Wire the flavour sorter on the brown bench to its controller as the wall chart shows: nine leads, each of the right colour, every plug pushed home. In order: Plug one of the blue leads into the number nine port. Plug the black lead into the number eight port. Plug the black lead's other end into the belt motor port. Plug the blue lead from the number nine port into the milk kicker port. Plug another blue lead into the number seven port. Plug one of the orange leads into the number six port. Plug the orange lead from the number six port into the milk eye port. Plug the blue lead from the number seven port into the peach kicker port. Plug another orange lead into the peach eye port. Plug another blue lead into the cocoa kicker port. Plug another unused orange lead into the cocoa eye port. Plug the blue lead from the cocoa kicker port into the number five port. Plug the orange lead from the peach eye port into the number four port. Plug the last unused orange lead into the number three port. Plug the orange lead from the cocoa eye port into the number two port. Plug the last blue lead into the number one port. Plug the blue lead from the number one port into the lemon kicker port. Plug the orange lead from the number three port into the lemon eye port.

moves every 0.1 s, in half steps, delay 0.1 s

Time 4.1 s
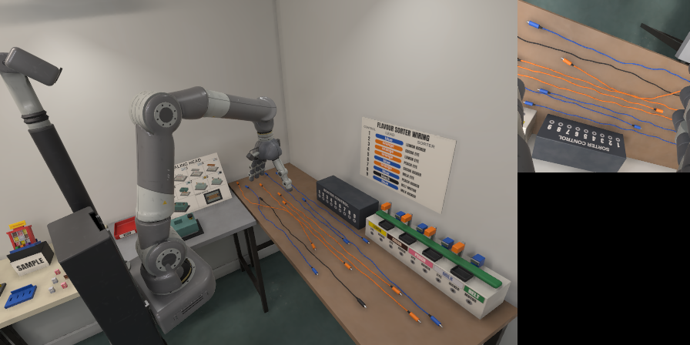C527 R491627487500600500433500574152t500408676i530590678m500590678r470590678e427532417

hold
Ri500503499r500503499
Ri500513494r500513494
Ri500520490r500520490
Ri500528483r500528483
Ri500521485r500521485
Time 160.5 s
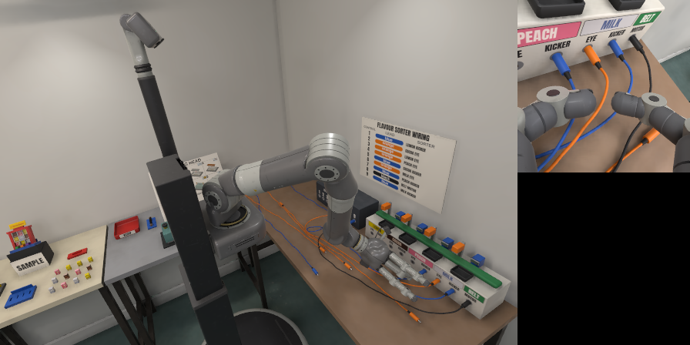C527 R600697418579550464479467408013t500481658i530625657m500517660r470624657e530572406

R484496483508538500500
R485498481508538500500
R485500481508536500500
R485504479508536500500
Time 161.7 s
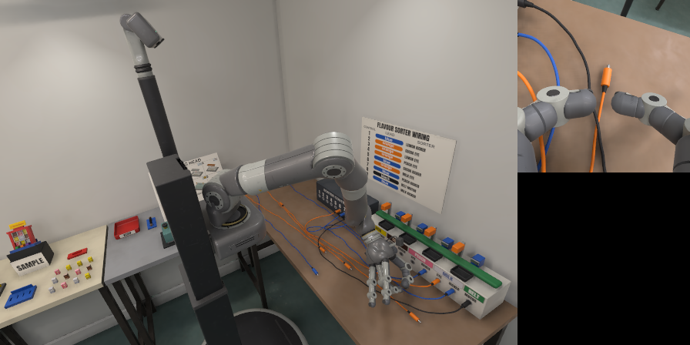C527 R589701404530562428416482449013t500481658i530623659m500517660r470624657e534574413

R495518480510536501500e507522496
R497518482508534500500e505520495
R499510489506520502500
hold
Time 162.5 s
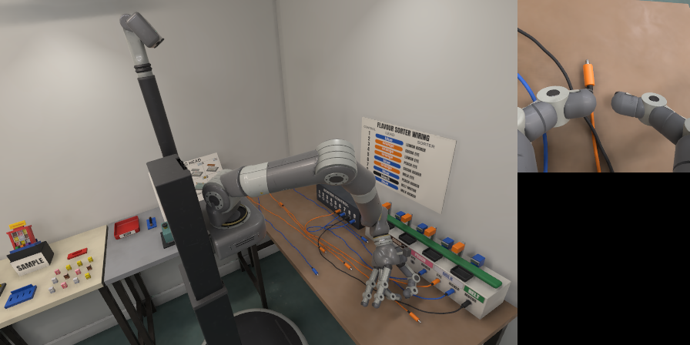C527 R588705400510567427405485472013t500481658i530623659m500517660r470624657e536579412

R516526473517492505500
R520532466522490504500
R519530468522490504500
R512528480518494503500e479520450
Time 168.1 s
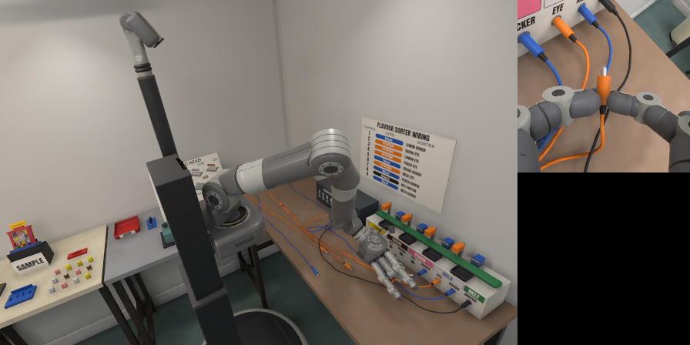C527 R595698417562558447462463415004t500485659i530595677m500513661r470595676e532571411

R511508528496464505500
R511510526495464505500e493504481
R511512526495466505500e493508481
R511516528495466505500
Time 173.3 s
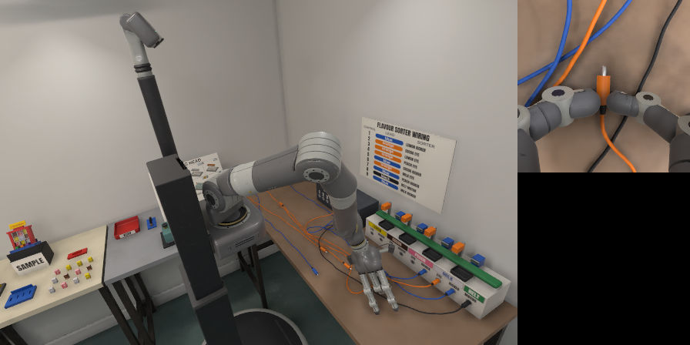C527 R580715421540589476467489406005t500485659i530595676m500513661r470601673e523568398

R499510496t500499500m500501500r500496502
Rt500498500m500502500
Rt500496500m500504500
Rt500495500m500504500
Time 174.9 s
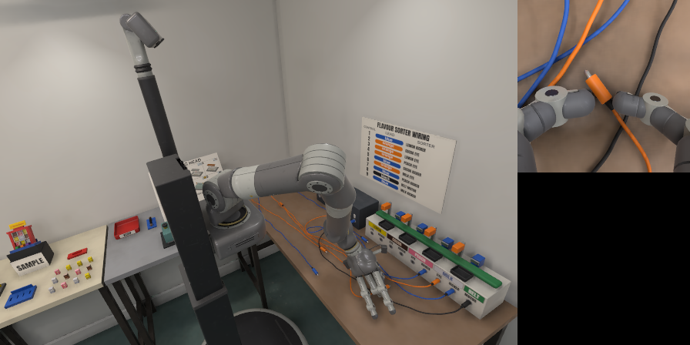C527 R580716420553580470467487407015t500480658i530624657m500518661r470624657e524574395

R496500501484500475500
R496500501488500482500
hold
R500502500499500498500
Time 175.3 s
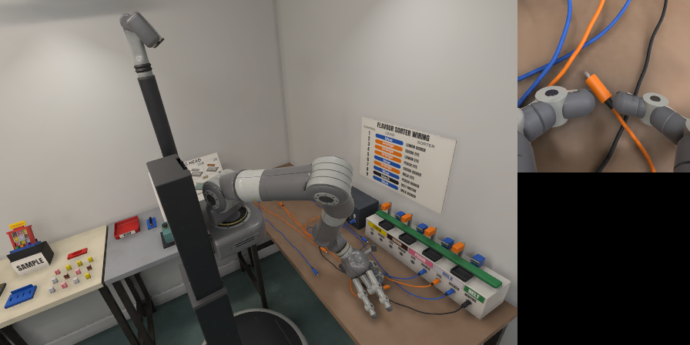C527 R579715421564568464465484408015t500480658i530625657m500518661r470625657e528583395

hold
R500500500
R501500498500490500500e490500485
R501500496500476500500
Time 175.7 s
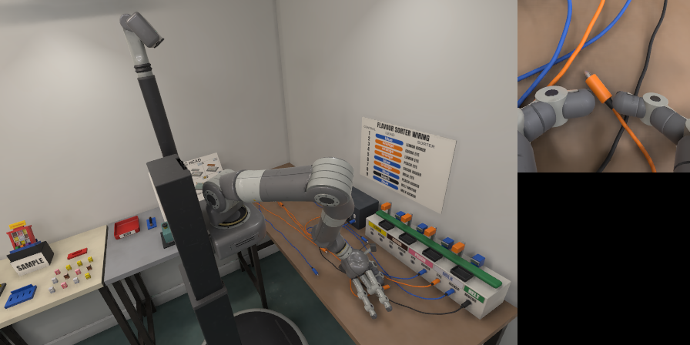C527 R580715421565568465466484407015t500480658i530625657m500518660r470625657e529584395

R499500496500470500500
R499500498501468498500
R499500496501468498500
R500500494500468500500
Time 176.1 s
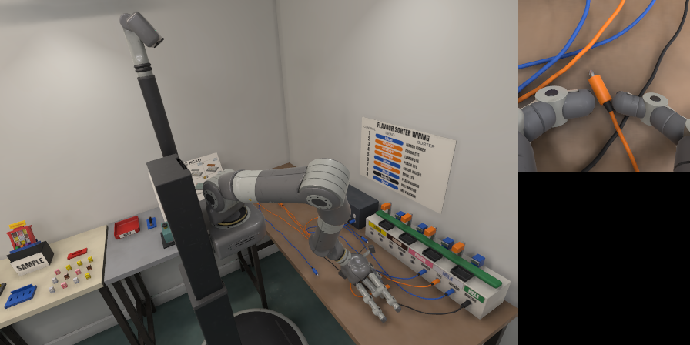C527 R580716420571567480487484402015t500480658i530625657m500518660r470625657e524582390

R500500494500470500500
R501500496502470501500
R501500496502468501500
R499500496500468500500
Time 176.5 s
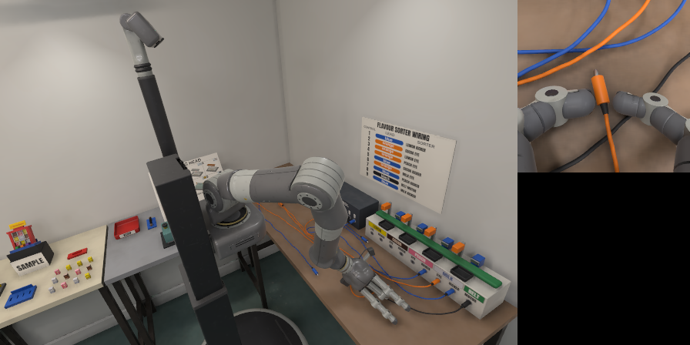C527 R580716420574567497510484402015t500480658i530625657m500518660r470625657e519578386

R499500496500480500500
hold
R500500500502498501500
Rt500502500m500497499
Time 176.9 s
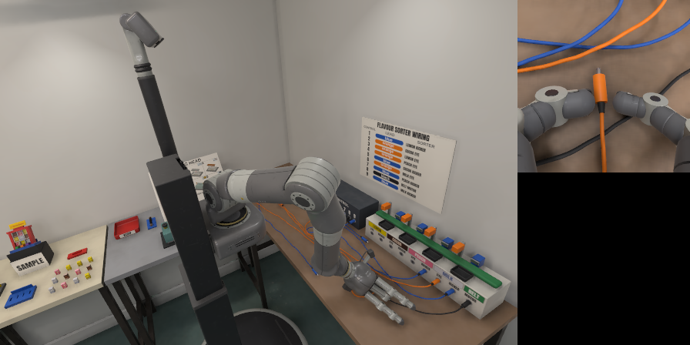C527 R580716420574567506522484404015t500480658i530625657m500518660r470625657e516577383

R500500500t500505500m500494499
Rm500495500
Rt500504500m500495500
Rt500504500m500495500
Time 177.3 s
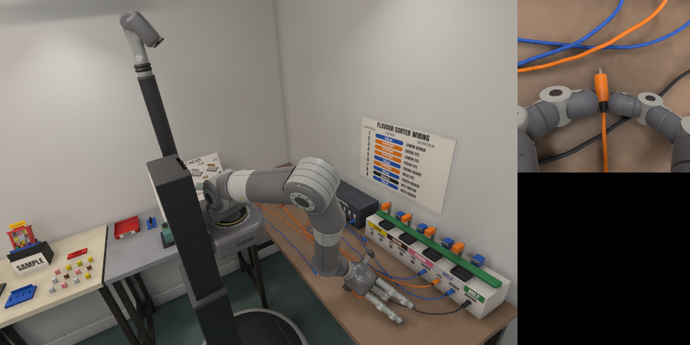C527 R580716419574567506522484404007t500483658i530625657m500514660r470625657e516577383

Rt500499500m500498499
Rt500502498i500496503m500495497r500496503
Rt500504496i500493506m500491494r500493506
Rt500506496i500493506r500492506
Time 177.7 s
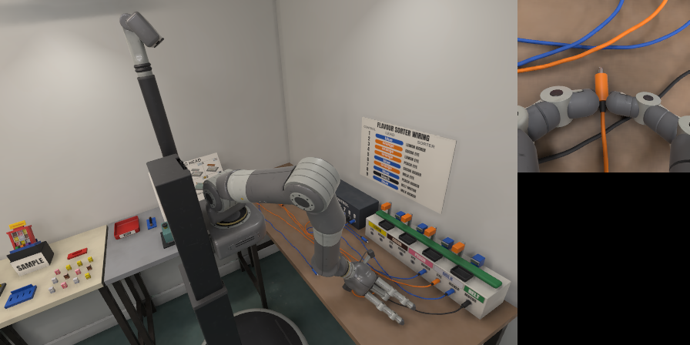C527 R580716419574567506522484404005t500483658i530622659m500512660r470622659e516577383

Rt500507496i500492506m500490494r500492506
Ri500492506m500490495r500492506
Ri500492506r500492505
Ri500492505r500492505
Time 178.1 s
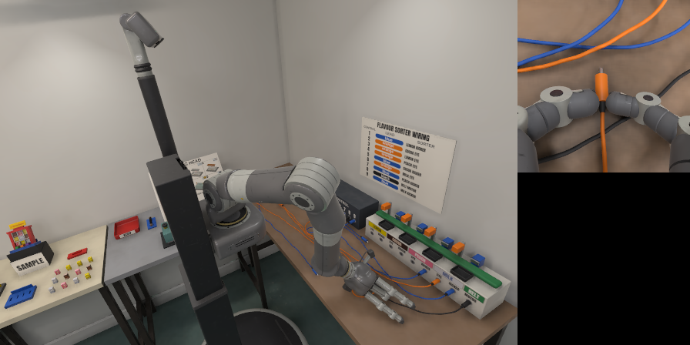C527 R580716419574567506522484404005t500483658i530613666m500512660r470615664e516577383

Ri500492505r500492505
Ri500492505r500492505
Ri500492505r500492505
hold
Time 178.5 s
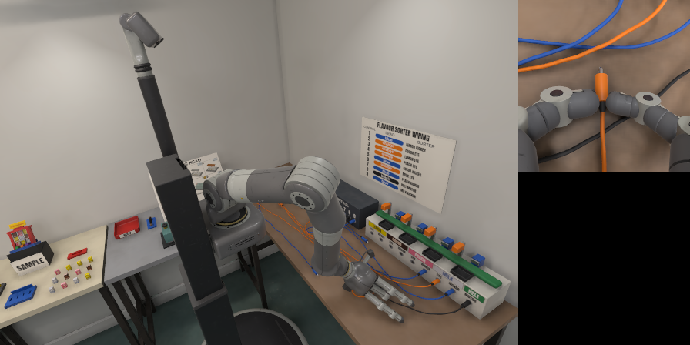C527 R580716419574567506522483404005t500483658i530604672m500512660r470612666e516577383

hold
R499494502i500499500r500492505
R501482502
R509472507500500500500i500499500r500492505
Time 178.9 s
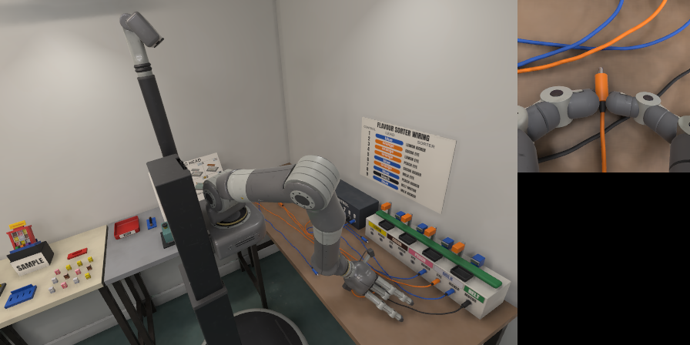C527 R580715420574567506522484404005t500483658i530599675m500512660r470607669e516576383

R518466511494498498500i500497501r500493504
R529468521488496497500r500493504
R542470528483496495500i500497501r500493504
R551476533476496495500
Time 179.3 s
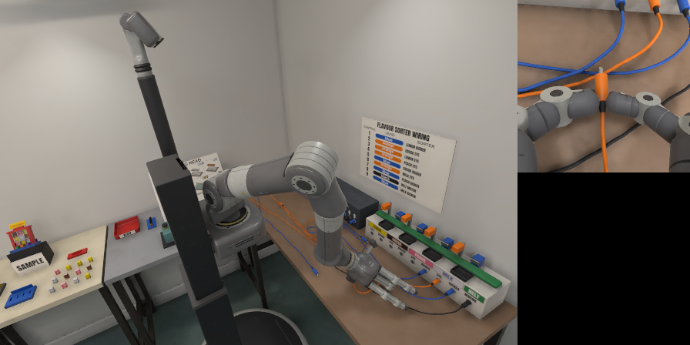C527 R585708423575566503524477406005t500483658i530596676m500512660r470599674e517570389

R556482537474494495500
R554492536476494495500
R548502530480496497500
R537512523483496495500
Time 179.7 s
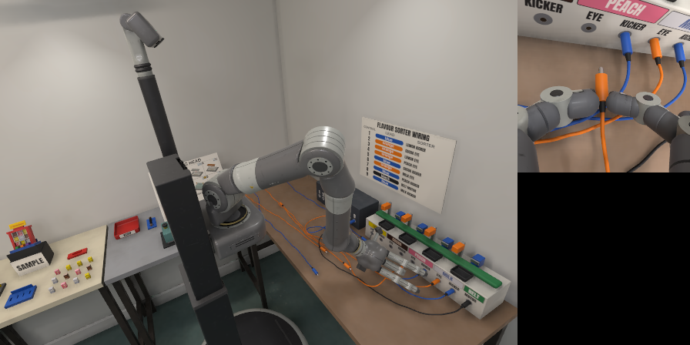C527 R597705430577563495527461412005t500483658i530595676m500512660r470595676e527567404

R529518516487498496500
R514512508492500498500
R503504503
hold
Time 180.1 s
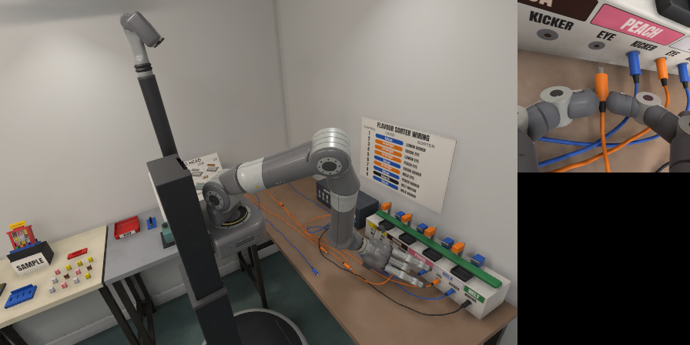C527 R602707433579561491527453416005t500483658i530595676m500512660r470595676e532571411

hold
R509500507501500498500
R516498511501500496500
R517500513501500496500
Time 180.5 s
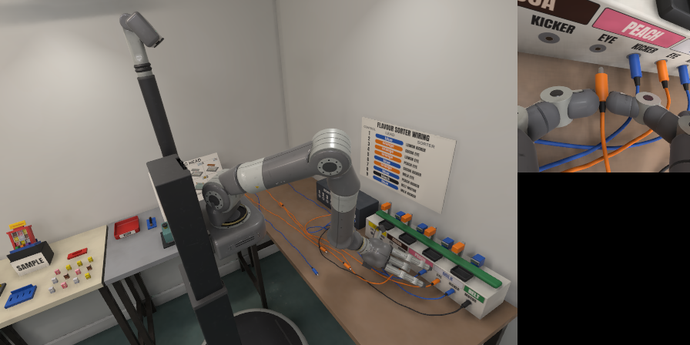C527 R603707434579560492527453416005t500483658i530595676m500512660r470595676e533572411

R518500511501500496500
R514500508
R509500507
R507500504
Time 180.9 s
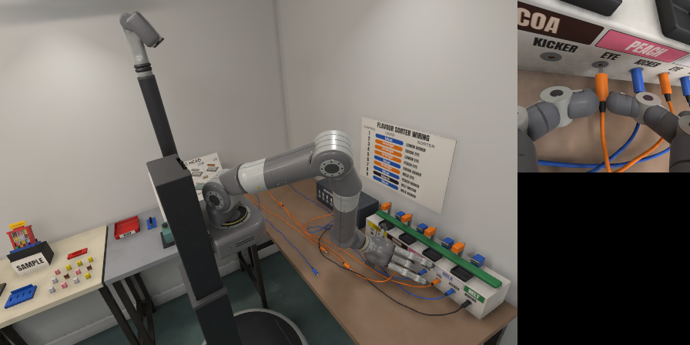C527 R607707436580559492526453416005t500483658i530595676m500512660r470595676e534574413

R507500504501500498500
R504500501503492488500
R502500499506486479500
R502500494509482476500
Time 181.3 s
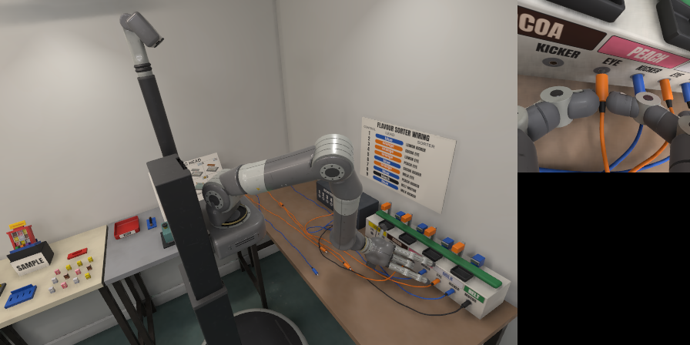C527 R607707437584554496526453416005t500484658i530595676m500512660r470595676e534576411

R501500496509482474500
R501500496509482474500
R501502498507482475500
R502502499504488485500
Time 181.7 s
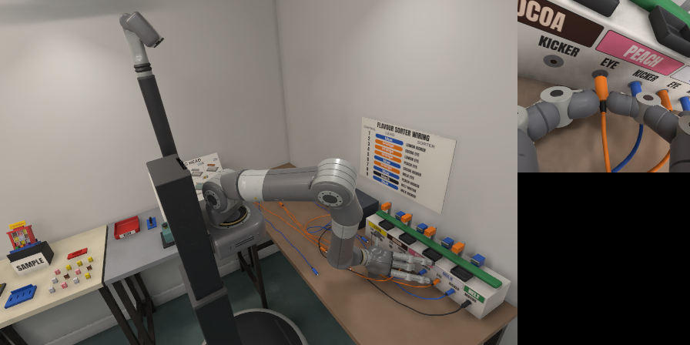C527 R608707436592538510529453417005t500484658i530595676m500512660r470595676e532587399

R504500501
R505498504
R507498504501500498500
hold
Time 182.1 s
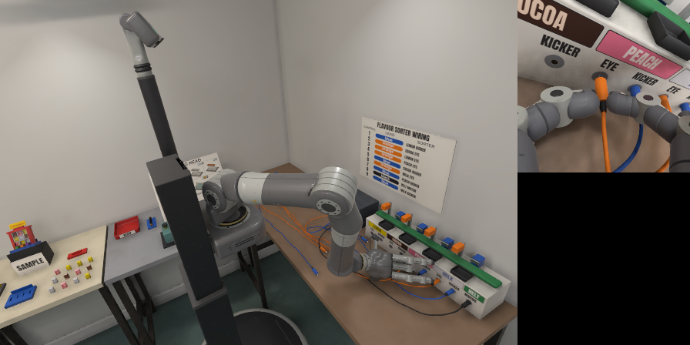C527 R608707436593533514529453417005t500484658i530595676m500512660r470595676e531591395

hold
R504500501t500505497m500492496
Rt500502499m500497499
R502500501t500499500m500501500
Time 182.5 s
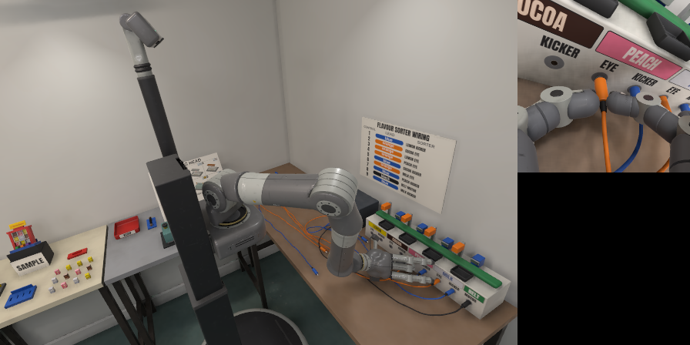C527 R608707436593533514529453417005t500484657i530595676m500512660r470595676e531592395

R500500500499502502500t500498500m500502500
R495504496497504510500t500496500m500504500
R490506491494506515500t500497500m500503500
R488506490493506519500t500499500i500510495m500503500r500510495
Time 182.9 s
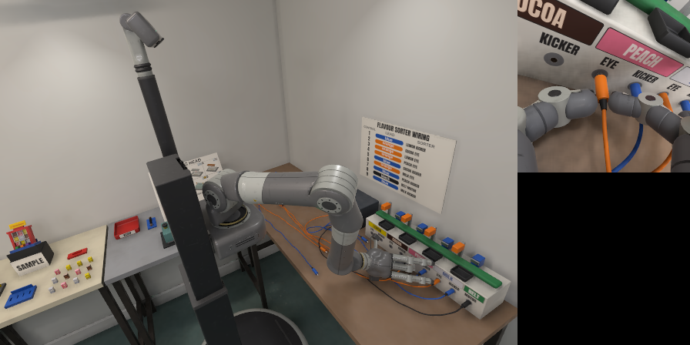C527 R607708436592537512530453417010t500481657i530595676m500515660r470595676e531590396

R488506490493506519500i500519489r500517491
R493502494497504512500i500520488r500517490
Ri500518488r500515490
Ri500513491r500511491
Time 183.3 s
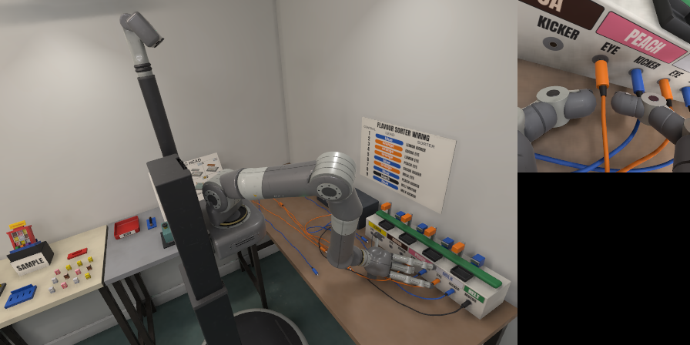C527 R605709434588546508532453418013t500481657i530613666m500517660r470612667e532583400

Rt500504501i500509493m500496500r500511491
Rt500505501m500495500
R502502501t500505500m500495500
Rt500504500m500495500
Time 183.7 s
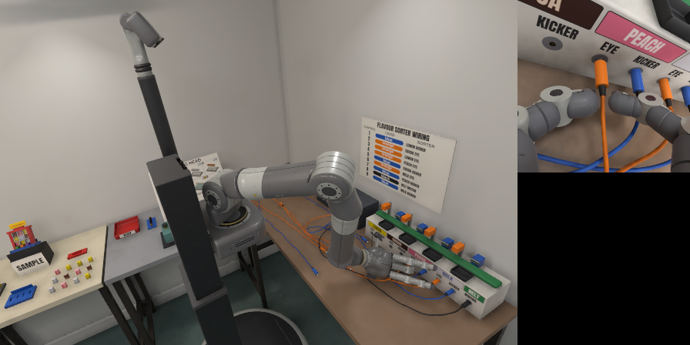C527 R605709434588546508532453418006t500484658i530625657m500514660r470623659e532583400

R500500500t500504500m500495500
Rt500504500m500495500
Rt500499499m500494499
Rt500501499m500496498
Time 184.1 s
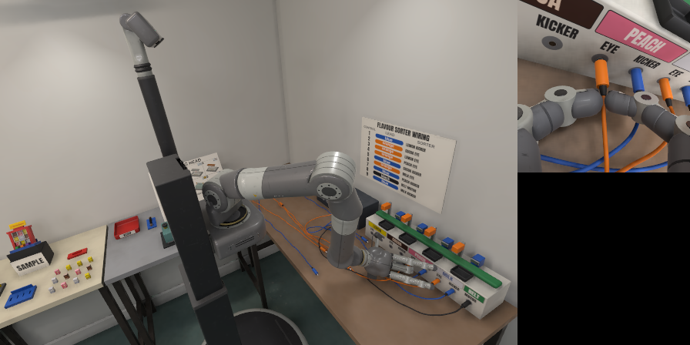C527 R605709434588546508532453418001t500487659i530625657m500511662r470625657e532583400

Rt500504497i500498502m500493496r500498502
Ri500494505r500495505
Rt500505497i500493506r500493506
Rt500506497i500493506m500493495r500493506
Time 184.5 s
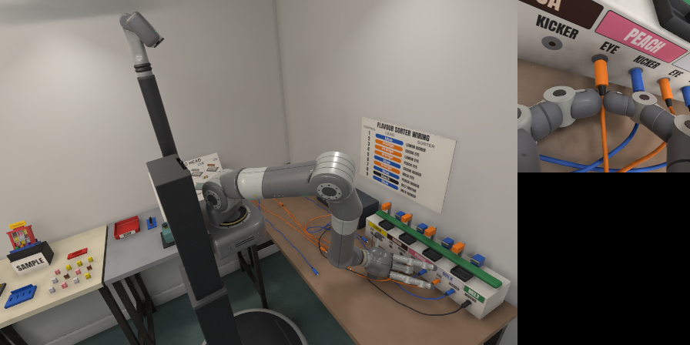C527 R606709434588546508532453418000t500486658i530621660m500509661r470621660e532583400

R502500501i500492506m500492495r500492506
R501502502i500493505
R503502503t500507497i500494504m500490495r500494504
R509500507i500493505r500493505
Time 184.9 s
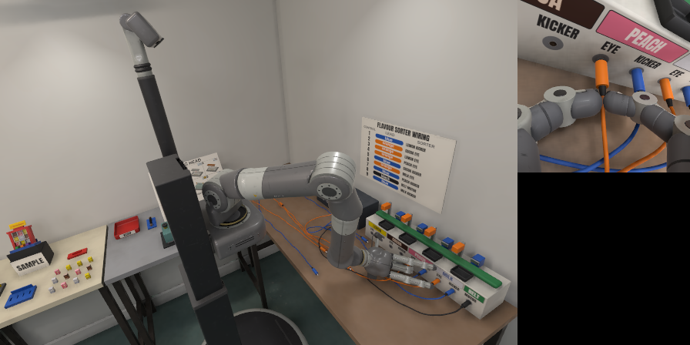C527 R605709434588546508532453418000t500486658i530612667m500509661r470612667e532583400

R514498508i500492505r500492505
R520498510
R522498510
R518498509i500497501r500497501
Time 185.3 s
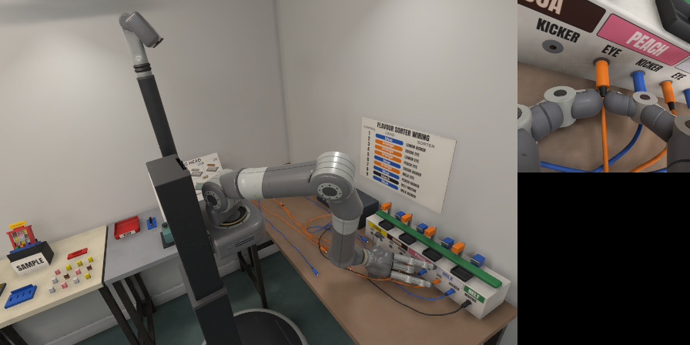C527 R607709435588547507532453418000t500486658i530604673m500510661r470604672e532583401

Ri500497502r500497502
Ri500496502r500496502
hold
Rt500506497i500499500m500490495r500499500
R507496504t500503498i500507496m500494496r500507496
R500498500t500498499i500516490m500502498r500516490
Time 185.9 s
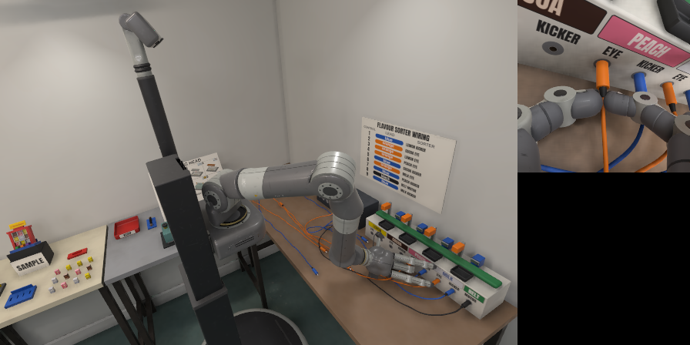C527 R607709435588547507532453418000t500486658i530599675m500510660r470599674e533583402

R494496498t500495500i500521486m500507500r500522485
R490494497t500494500i500519486m500507500r500518486
R483480501499502502500m500506501r500511491
R477466506498504506500t500498500m500502500
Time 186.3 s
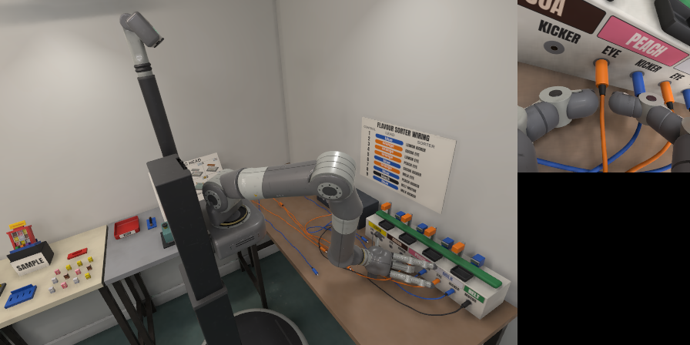C527 R606708435588547507532453418010t500482658i530622660m500516660r470621660e532583401

R472452517496510515500
R467444530495514526500
R459442549496518528500
R454448568496518528500
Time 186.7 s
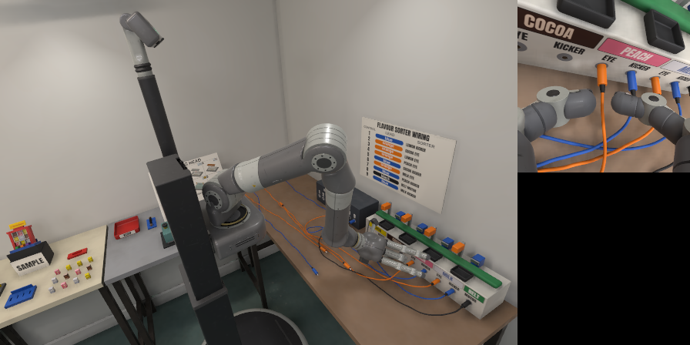C527 R599698439582558499531455416013t500481658i530624657m500517660r470625657e529567408

R453466585499516525500
R457484596501512519500
R462502599503510511500
R466516599505508505500
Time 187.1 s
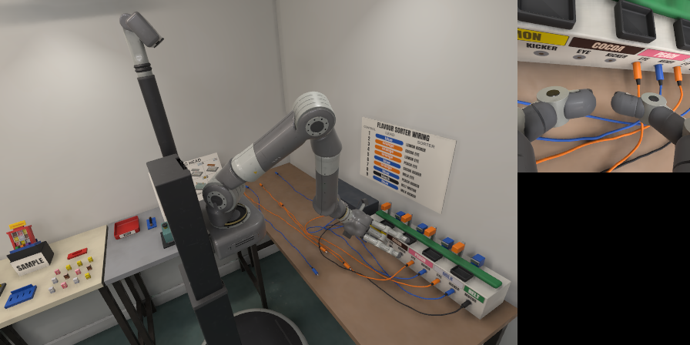C527 R589692457571570492529460413013t500481658i530624657m500517660r470625657e526551429

R471528589506504500500e532536550
R477536575508500494500e538552534
R483544553507498490500e545568523
R488544536508498488500
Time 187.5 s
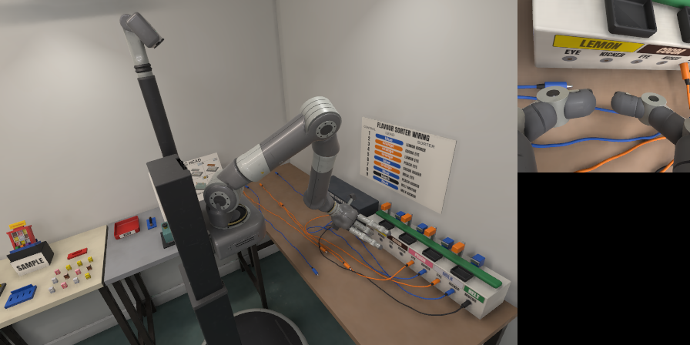C527 R583698476572569494526464410013t500481658i530624657m500517660r470625657e532558441

R495528519
R499510504
R500500500501498498500
hold
